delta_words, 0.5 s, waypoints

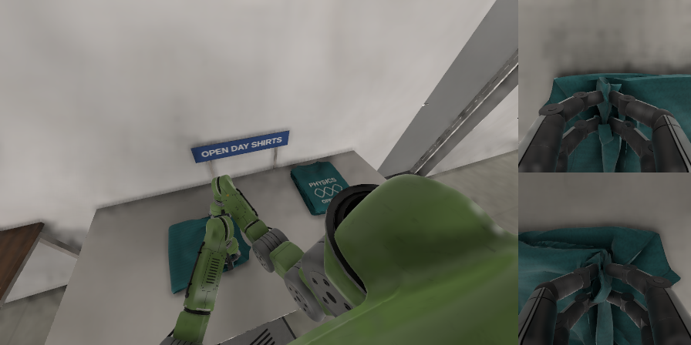R -194 778 425, -20 98 -7, 92 21 33, 3, tips 18 -10 144, 18 8 143, -18 8 143, -18 -8 143. L -127 780 256, 0 100 0, -94 0 -34, 1, tips 18 10 144, 18 -7 143, -18 -9 144, -18 9 144. Base. Head -34 46. Camera 1626, 0 72 70, 100 0 0

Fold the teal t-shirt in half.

R right 6 away 2 tipaway 0 open 20t500489502i500513504m500514503r500487503 L right 6 away 2 tipaway 0 open 22t500511503i500485503m500487503r500513503 B500500500
